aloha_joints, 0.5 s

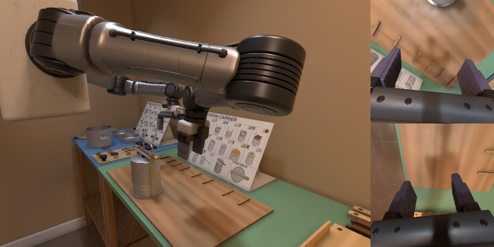R joints 71 56 -94 130 76 -75 -28, 357 -202 1095, -8 14 -99, 98 21 -4, 59. L joints 70 34 -85 98 92 -86 -88, 470 116 1095, -28 -16 -95, -49 87 0, 93. Torso joints 621. Base. Camera -31 -741 1331, 55 81 -21, 82 -57 -3
[1.220, 0.600, -1.478, 1.712, 1.598, -1.494, -1.540, 0.98, 1.243, 0.985, -1.638, 2.267, 1.326, -1.312, -0.493, 0.62, 0.621, 0.000, 0.000, 0.000]

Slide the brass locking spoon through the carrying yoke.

[1.220, 0.599, -1.479, 1.712, 1.598, -1.495, -1.540, 0.98, 1.222, 1.108, -1.591, 2.176, 1.490, -1.170, -0.848, 0.64, 0.621, 0.000, 0.000, 0.000]
